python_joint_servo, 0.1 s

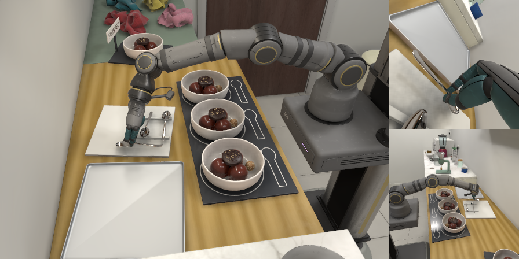R joints -1 63 -15 46 62 61 -104, 679 66 42, 24 4 -97, 33 94 12, 0, tips 13 32 104, 13 47 106, 5 36 63. Torso joints 489. Base. Camera 623 815 697, -12 -76 -64, -99 16 0
arm.servo_j([-0.023, 1.107, -0.260, 0.795, 1.087, 1.073, -1.816])
arm.gripper.move(0.000)
arm.move_thumb(0.013, 0.032, 0.104)
arm.move_index(0.013, 0.047, 0.106)
arm.move_middle(0.005, 0.036, 0.063)
torso.move(0.489)
base.move(0.000, 0.000, 0.000)

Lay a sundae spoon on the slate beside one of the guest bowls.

arm.servo_j([-0.119, 0.855, -0.311, 1.140, 1.139, 0.958, -1.852])
arm.move_thumb(0.013, 0.033, 0.105)
arm.move_index(0.013, 0.045, 0.105)
